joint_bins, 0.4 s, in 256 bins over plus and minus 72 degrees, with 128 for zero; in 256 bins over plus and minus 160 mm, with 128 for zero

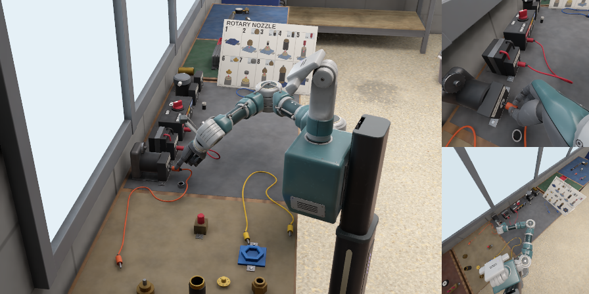R joints 87 37 -92 116 50 -92 167, 558 -50 50, 46 44 -77, 33 -89 -32, 0, tips 18 43 123, 15 63 124, 7 45 63, -10 43 56, -22 42 51. Torso joints 606. Base. Camera -312 1356 1128, 38 -77 -52, -89 -45 0

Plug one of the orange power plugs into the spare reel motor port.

127 125 127 125 126 128 129 0 128 128 128 128 128 128 128 128 128 128 128 128 128 128 128 135 128 128 128
